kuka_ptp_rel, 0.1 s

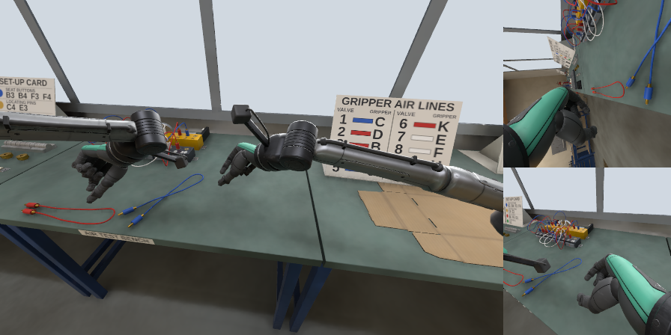R joints 96 41 -81 113 57 -51 95, 547 48 154, 0 66 -75, 100 1 0, 17, tips 15 25 124, 15 69 126, 7 43 74, -10 40 66, -21 39 60. L joints 134 40 -128 103 69 -111 70, 506 340 147, -45 59 -67, -80 -60 1, 17, tips 15 -24 124, 15 -69 125, 6 -44 75, -10 -40 66, -22 -39 60. Torso joints 171. Base. Camera 191 -4 429, 81 -4 -58, -4 -100 1

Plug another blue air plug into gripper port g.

R: PTP_REL {A1 -0.30, A2 -1.59, A3 -0.43, A4 -4.39, A5 1.38, A6 1.91, A7 -2.96}
R: GRIP(16.3)
L: PTP_REL {A1 -3.03, A2 -2.79, A3 -0.27, A4 -5.33, A5 -0.52, A6 2.49, A7 -0.72}
L: GRIP(16.8)
